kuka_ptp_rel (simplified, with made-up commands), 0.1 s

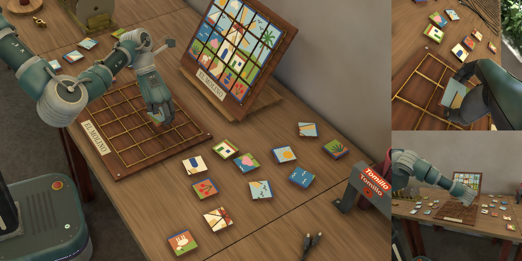R joints 38 47 -58 100 25 -106 121, 494 -292 893, 0 0 -100, 18 -98 0, 53, tips 15 13 124, 24 81 125, 6 81 125, -10 43 56, -22 42 51. Torso joints 808. Base. Camera 203 -1277 1848, 27 65 -71, 93 -37 1

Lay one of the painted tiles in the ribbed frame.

PTP_REL {A1 0.02, A2 -0.47, A3 -0.08, A4 -0.40, A5 -0.23, A6 0.01, A7 0.04}
GRIP(38.1)
